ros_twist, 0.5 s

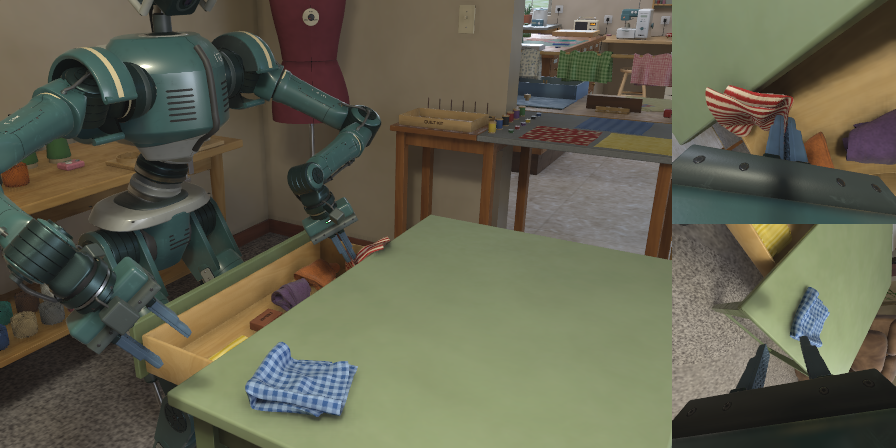R 502 -480 911, 30 55 -78, 35 69 63, 43. L 397 143 786, 31 33 -89, -64 -62 -45, 4. Base. Camera 1108 -981 1362, -52 78 -35, 84 55 -2

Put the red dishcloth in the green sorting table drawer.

right_twist: {linear: {x: 0.000, y: 0.000, z: 0.000}, angular: {x: 0.00, y: 0.00, z: 0.00}}
right_gripper: {position: 0.043}
left_twist: {linear: {x: -0.025, y: -0.007, z: -0.058}, angular: {x: -0.01, y: 0.01, z: 0.01}}
left_gripper: {position: 0.000}
cmd_vel: {linear: {x: 0.000, y: 0.000}, angular: {z: 0.000}}
